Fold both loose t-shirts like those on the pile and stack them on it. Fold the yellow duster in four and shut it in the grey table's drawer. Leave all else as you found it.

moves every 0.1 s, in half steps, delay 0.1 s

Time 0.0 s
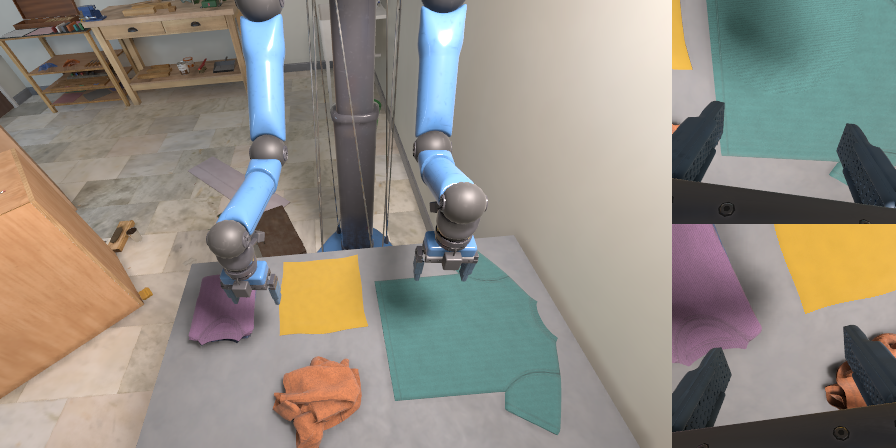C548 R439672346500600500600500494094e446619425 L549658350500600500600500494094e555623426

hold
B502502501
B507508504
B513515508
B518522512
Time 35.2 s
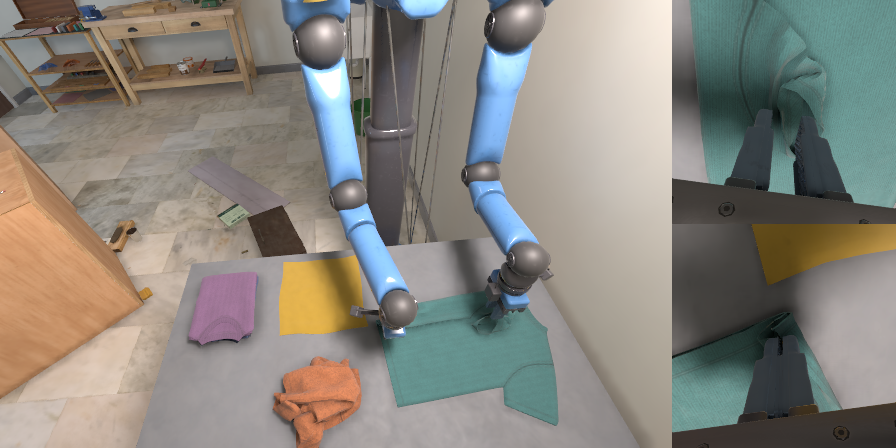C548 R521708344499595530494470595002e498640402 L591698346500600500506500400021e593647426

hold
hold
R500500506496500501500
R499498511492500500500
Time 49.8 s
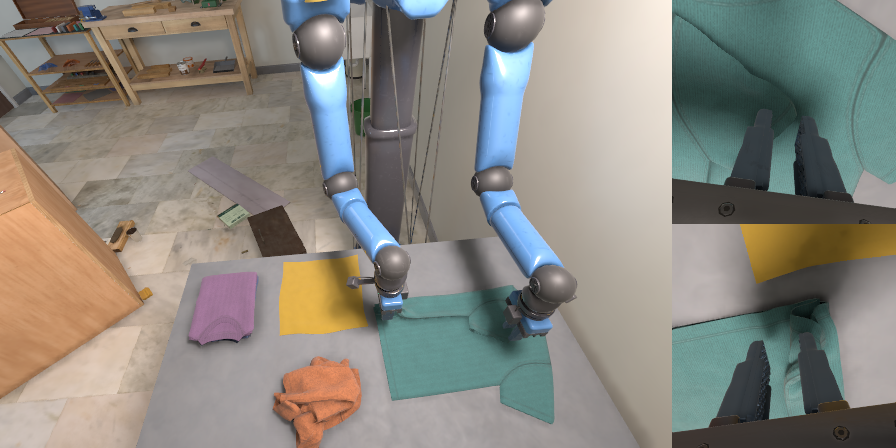C548 R520699342500600502492498600027e494646416 L598700329500600501508501400022e595641408

R503506411 L508504449500498500500
R502508404497498500500 L507506445
R502510401497498500500 L509506444499498499500
R502510418 L507506454
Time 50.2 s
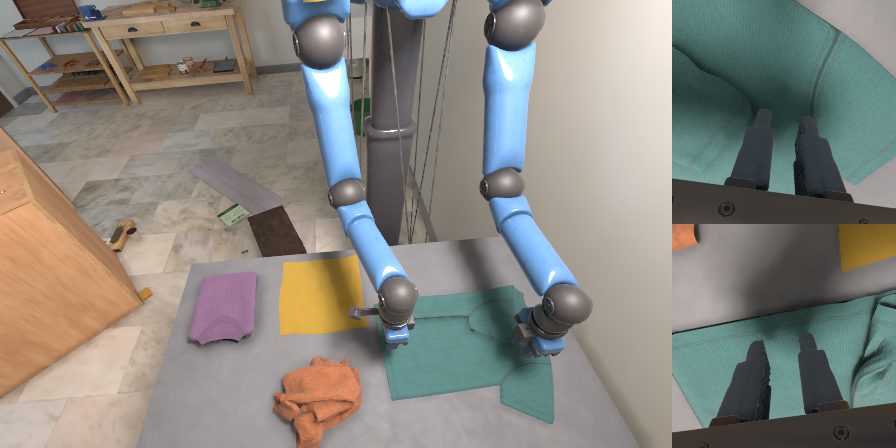C548 R521701324500600502491498600027e499638397 L600701319500600501509501400022e596634396

R502506439 L505504466
R502502469 L504500483
R500498492
hold
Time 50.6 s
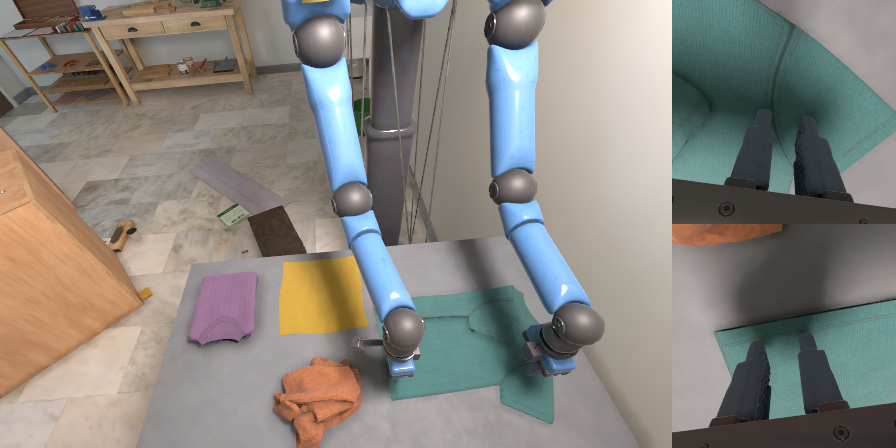C548 R522703313500600502491498600027e500632388 L601702312500600501509501400022e597630391

hold
R500500500
hold
hold
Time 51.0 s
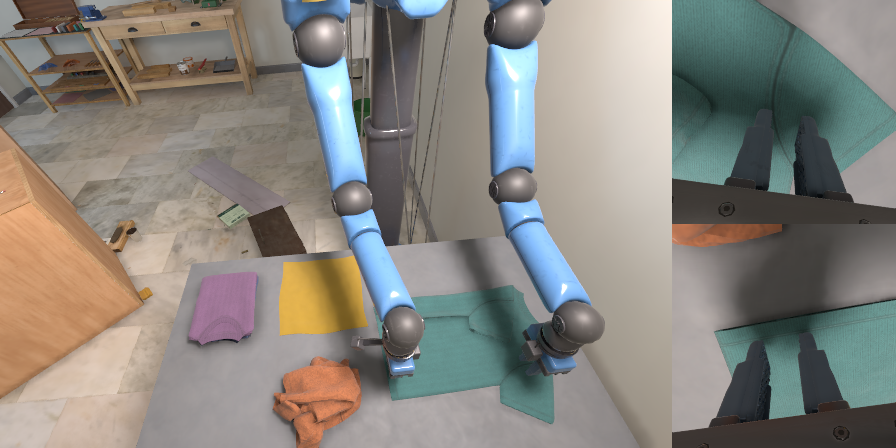C548 R521702313500600501491499600027e500632389 L601702313500600500509500400022e597630391

R500498500
Re500512500 Le500512500
Re500522503 Le500522503
Re500526503 L500498500e500526503
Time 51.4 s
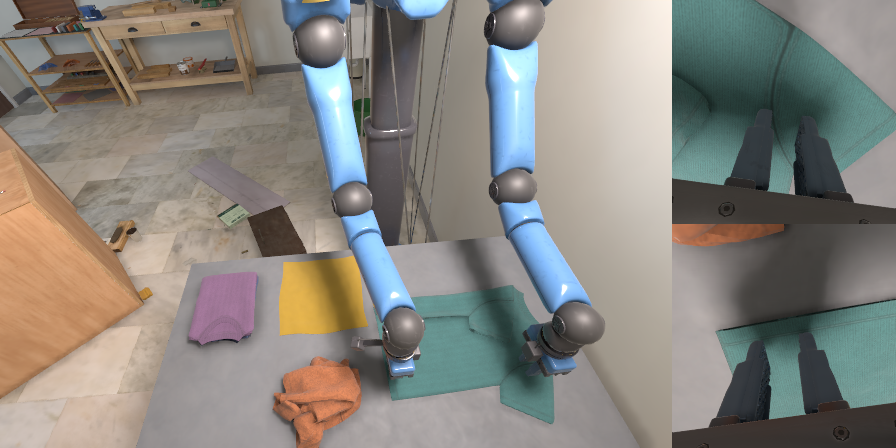C548 R521702313500600501491499600027e500635389 L601702313500600500509500400022e597633392

Re499528501 Le501528501
R500498500e500532500 Le501532501
Re500536500 Le501536501
Re500536500 Le500538500
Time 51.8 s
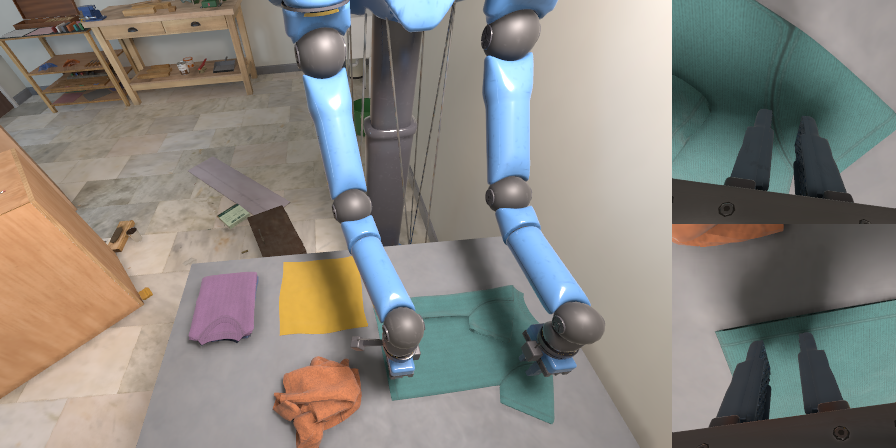C548 R521702313500600501491499600027e500641389 L601702312500600500509500400022e597640392

Re501538499 Le500538500
Re500538497 Le500538497
Re502538496 Le500538497
Re502538496 Le502538496
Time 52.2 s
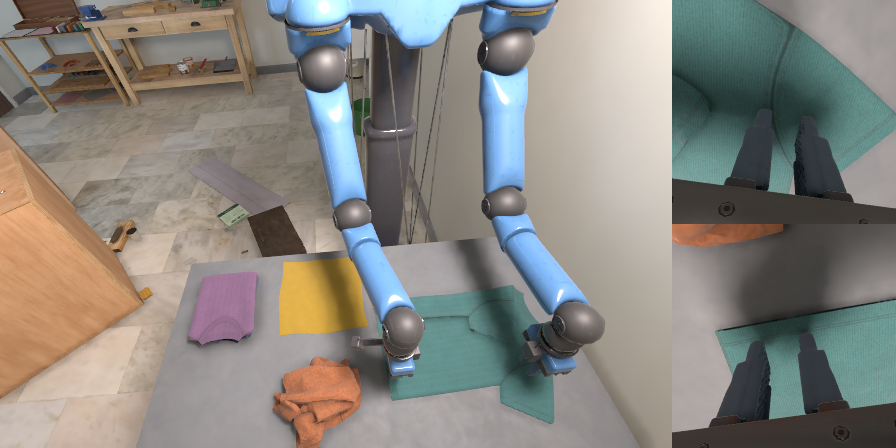C548 R521702313500600501491499600027e500650389 L601702313500600500509500400022e597648392

Re502536493 Le500538494
Re502536493 Le500536494
Re502534493 Le500536494
R500500500e502534493 Le502534493
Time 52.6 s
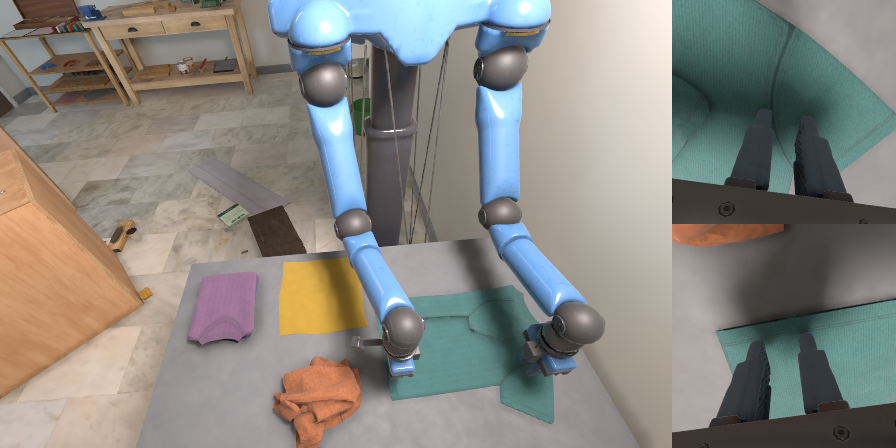C548 R521702313500600501491499600027e500658388 L601702312500600500509500400022e597656391

Re503534492 Le500534492
Re502528493 Le502528493
Re502522493 Le500522494
R500500500e502516496 L500500500e500516494
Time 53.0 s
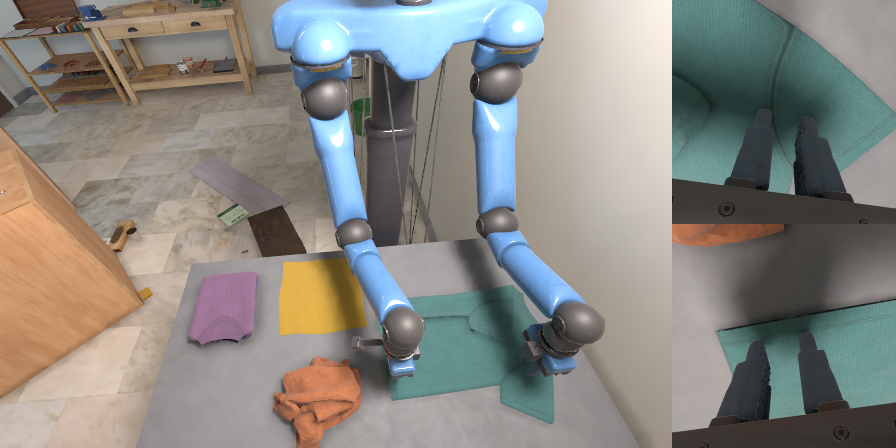C548 R521702313500600501491499600027e501665387 L601702312500600500509500400022e597663390

Re502512496 Le500512497
L500502500
hold
hold
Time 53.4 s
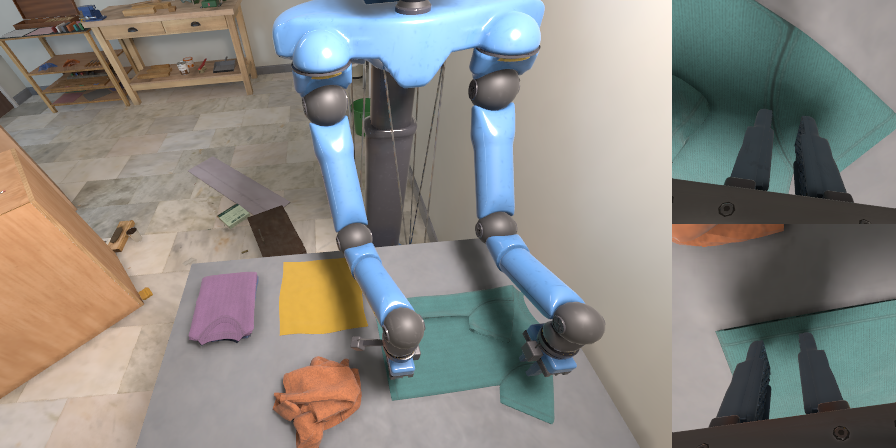C548 R521702313500600501491499600027e501666386 L601702312500600500509500400022e597664389

hold
R500502492503500500500 L501500489
R501504480 L503500473
R502508469506498500500 L504502456
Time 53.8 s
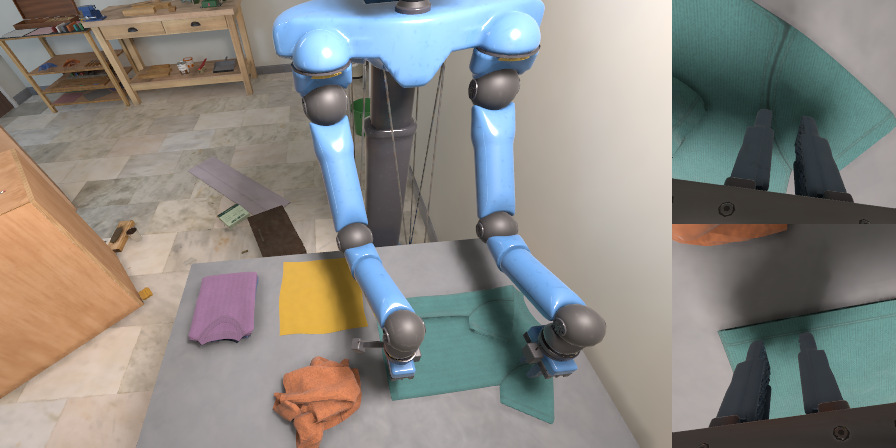C548 R522703311500600502491498600027e501664384 L602702310500600500509500400022e597662387

R501510462508498500500 L506504446500498500500
R500510465507500499500 L506506444
R502512472506500500500 L506508446499500501500
R501514477 L504514448
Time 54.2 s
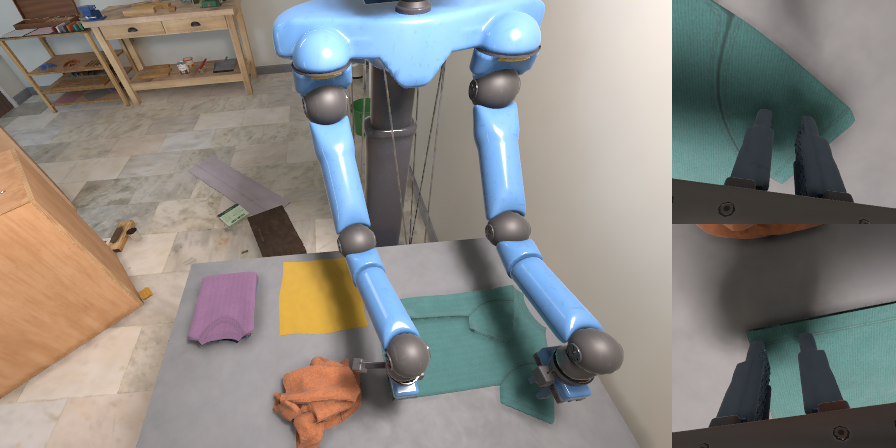C548 R522706303499600509490491599027e502656376 L603704298500600501510501401022e598652377

R502514482500500500500 L505518452
R501514489 L503520462
R499512493 L503518473
L501510486
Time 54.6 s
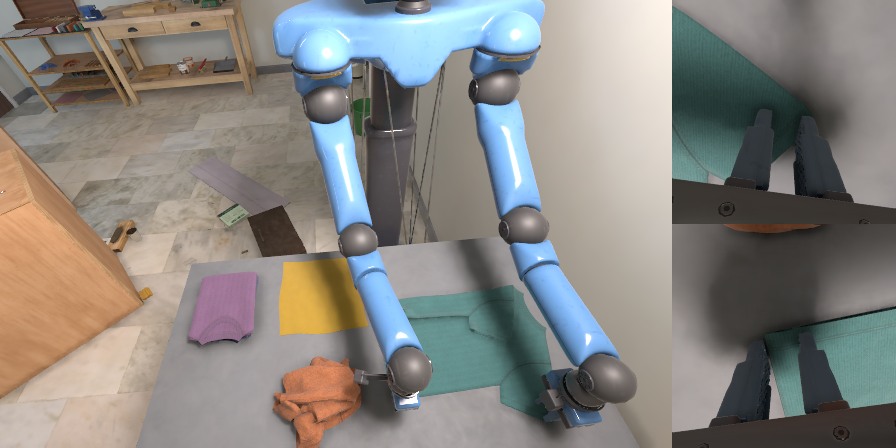C548 R522709300499600509490491599027e503653373 L604708289500600501510501400022e599639368

R500500500
hold
hold
hold
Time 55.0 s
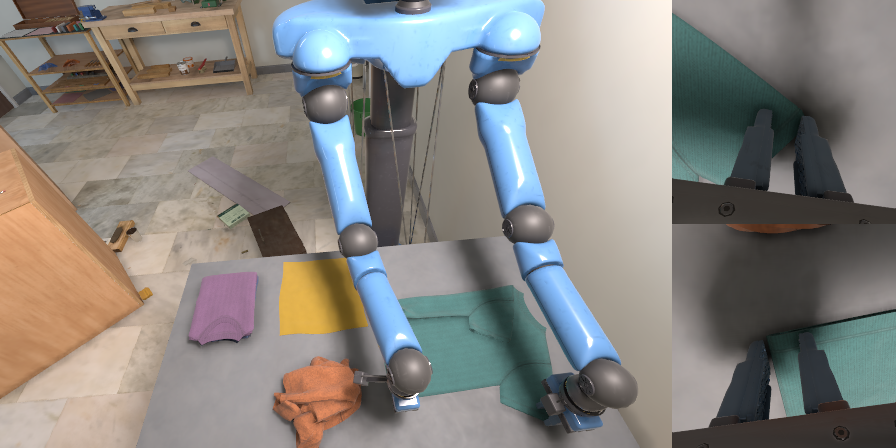C548 R522709300499600509490491599027e503653373 L604709289500600500510500400022e599638368

hold
R500502500 L500500500
R500504500 L500504500
R500506500 L500506500
R500506500 L500506500
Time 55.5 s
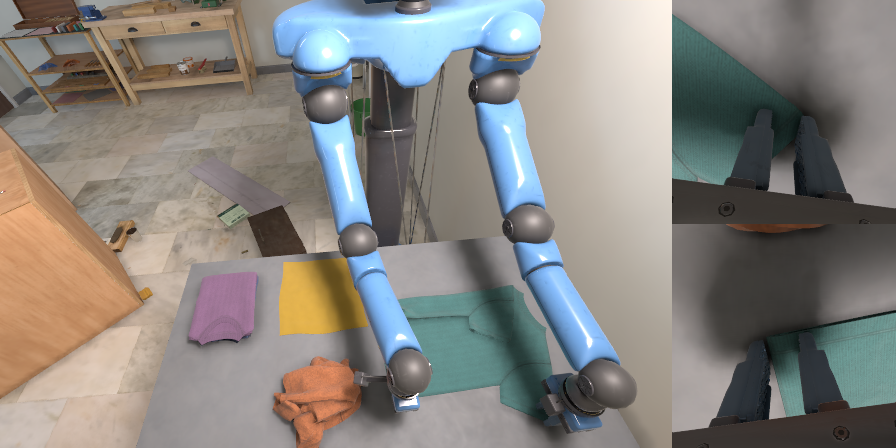C548 R522710300499600509490491599027e503653373 L604710289500600500510500400022e599637367

R500506500 L500506503
R501506501 L500506500
R500506503 L500506500
L500508500
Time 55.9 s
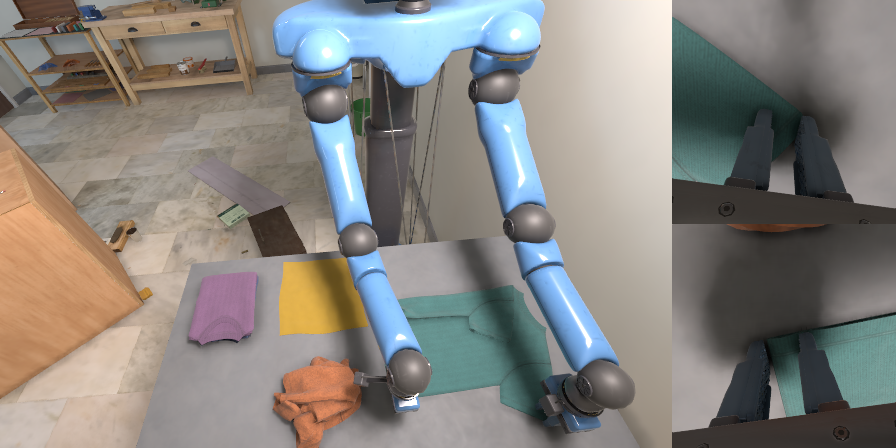C548 R522710300499600508490492599027e503653373 L604710289500600500510500400022e599637367

hold
hold
R500508503503500500494 L500508503500500500494
R500508506
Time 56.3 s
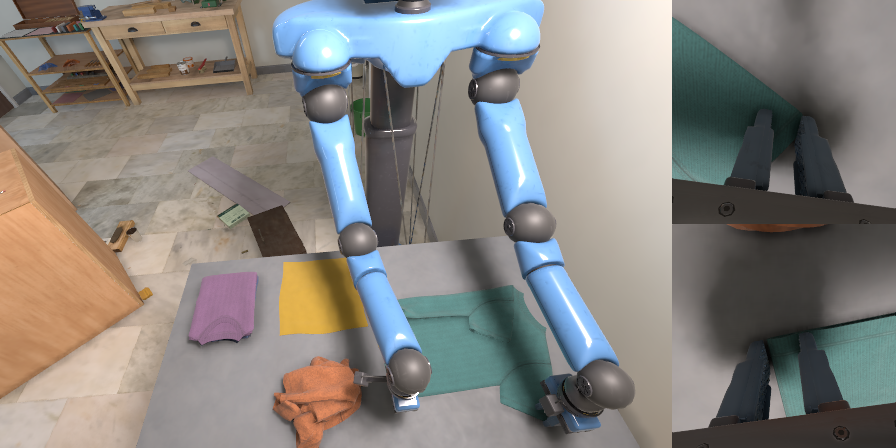C548 R522710300499600508490492599027e503653373 L604710289500600500510500400022e599637367

R501508507503500500489 L500508506501500499490
R500506508 L500508508
R499506511503500500490 L500508508501500501490
R500508508500500500494 L501508507501500501497
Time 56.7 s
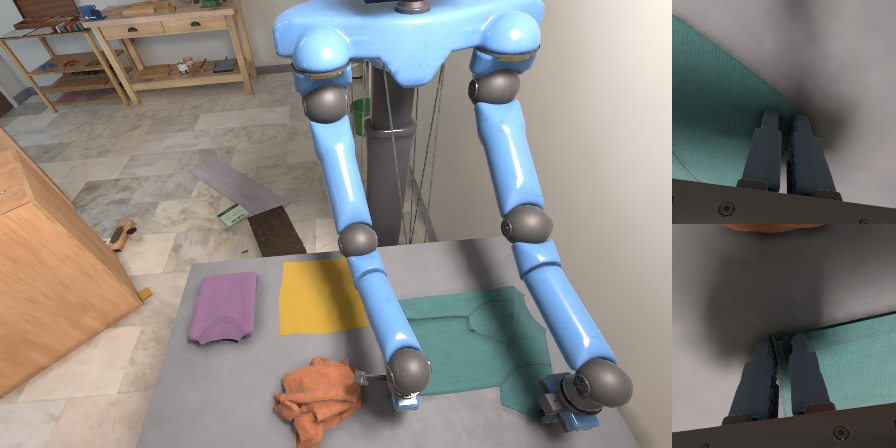C548 R522710301499600509490491599012e503654374 L604710289500600500510500400012e599639368

R500508508500500500494 L501508507503500500494
L501508507
R500508506 L500508506500500500495
R500508508 L500510506
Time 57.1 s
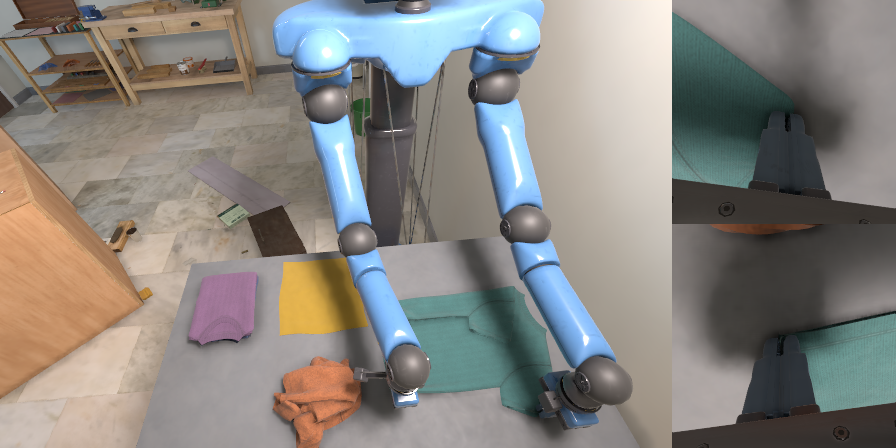C548 R522710302499600508490492599003e503655375 L604710290500600500510500400001e599641369

L501510507
R500508506
L500510506
hold
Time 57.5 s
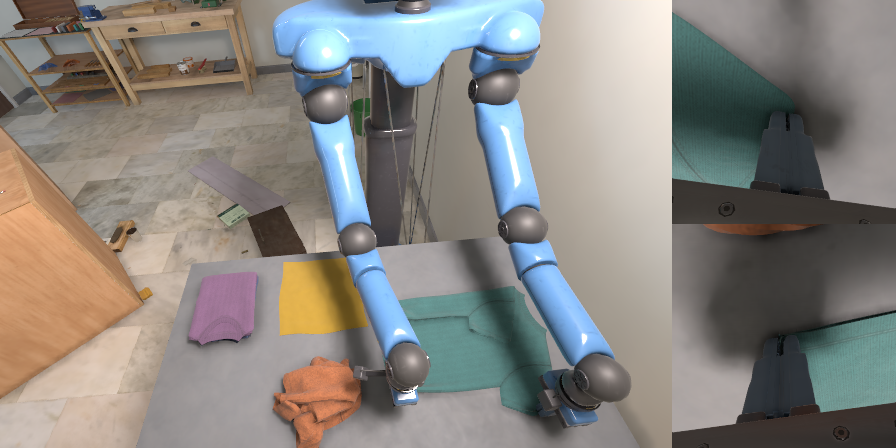C548 R522710303499600508490492599003e503656376 L604710291500600499510499400001e599643370

hold
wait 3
R500502503497500500500 L498498507497500500500
R500498506492500500500 L498486513492500500500
R501490510486500499500 L499470520485500498500
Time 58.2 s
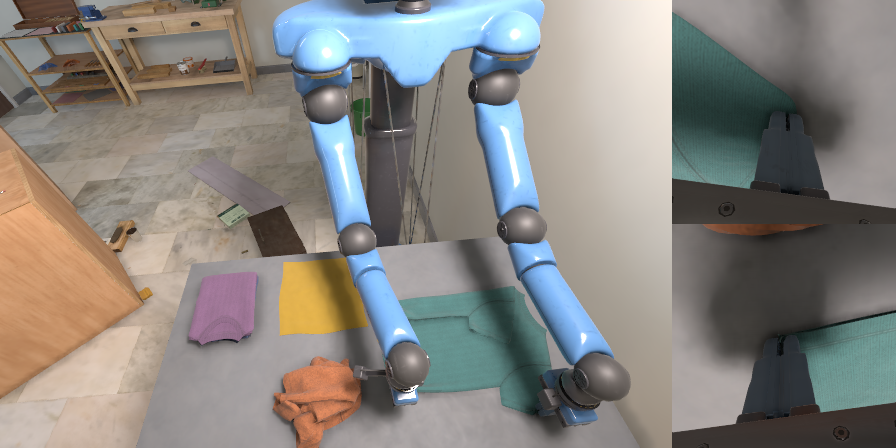C548 R522710303499600506490494599003e502659378 L604710292500600497510497401001e598648374

R499484514482500498500 L499456525480500499500
R498480515479500497500 L497452532479500500500
R498480515480500499500 L497454535479500497500
R499482514483500499500 L497458538482500498500
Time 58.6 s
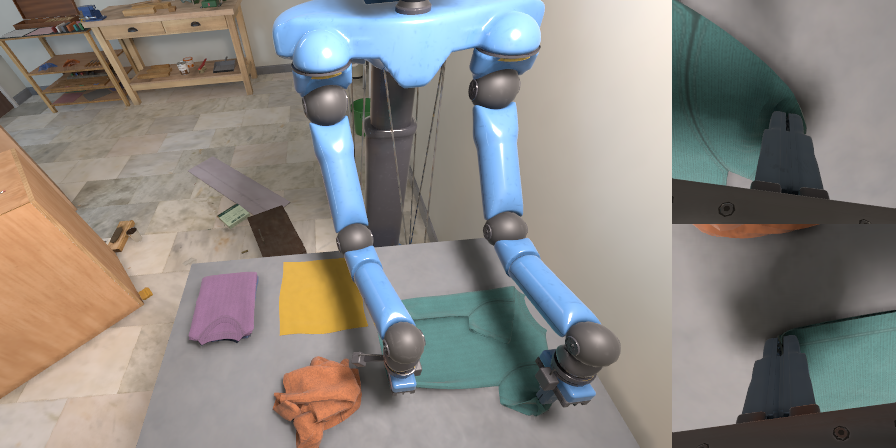C548 R522707306501600492490508599003e501667387 L603700297501598482510482402001e597662387

R499484514483500499500 L496460541486500499500
R498486515484500501500 L498464542487500501500
R498486518486500499500 L496466547486500499500
R499488520486500499500 L496470549486500499500
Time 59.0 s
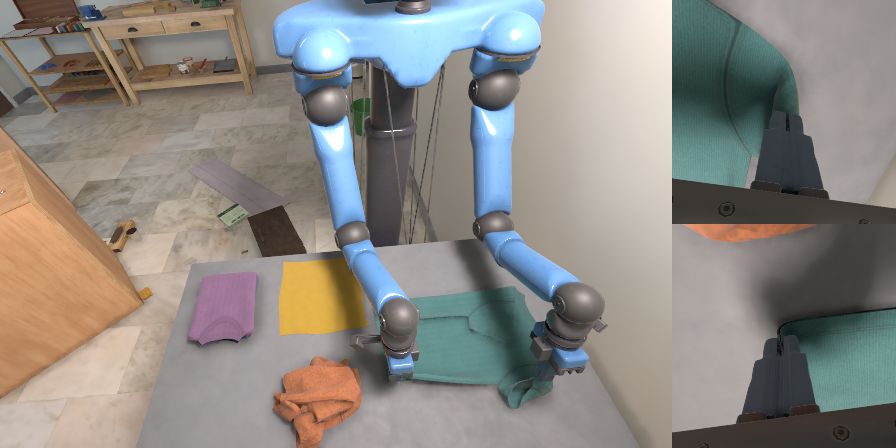C548 R521703309501598479490521597003e499672395 L602692306502596471510471405001e597670397

R497490521486500499500 L494474551489500499500
R497490521486500499500 L496480552489500499500
R497492521486500499500 L496484552489500499500
R499494523486500499500 L496488555489500499500
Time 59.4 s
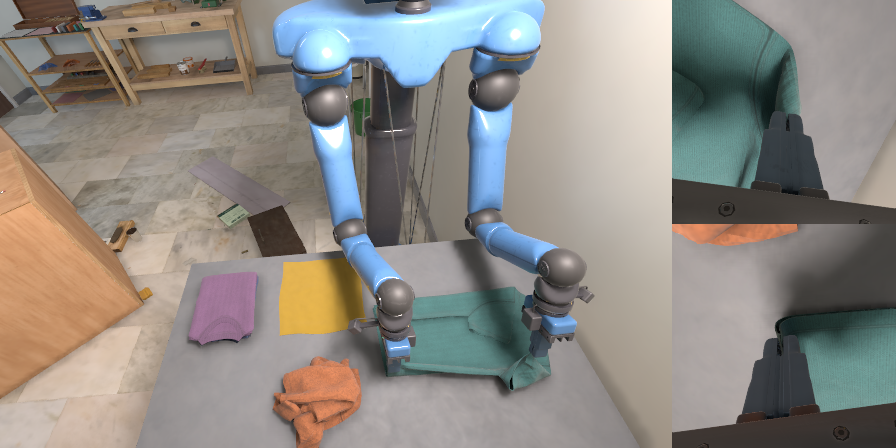C548 R521700314502595467490533594003e497677403 L601686319503592460509460409001e596677409

R497496524486500499500 L496492555489500499500
R497498524486500499500 L494500556490500501500
R499502523489500499500 L494506556492500500500
R499504523489500499500 L496510555490500498500
